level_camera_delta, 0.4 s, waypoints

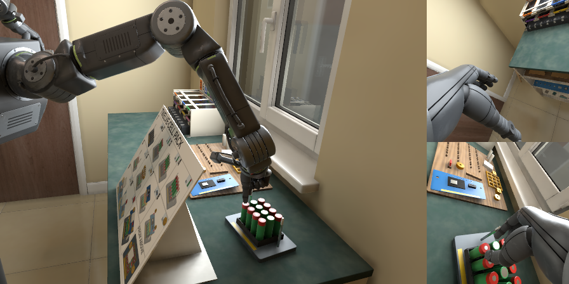R 109 396 636, -2 100 3, 33 -2 94, 14, tips 12 21 105, 12 58 106, 6 37 62, -8 34 56, -18 33 50. L -675 152 1160, 0 100 0, -28 0 -96, 81, tips 13 10 103, 18 -89 104, 3 -90 105, -11 -90 102, -24 -88 86. Base. Camera 500, 2 38 93, 100 -6 0

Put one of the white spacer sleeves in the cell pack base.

R498466529500500500499t500500500i500500500m500500500l500500500 L499500500500500500500 B500500500
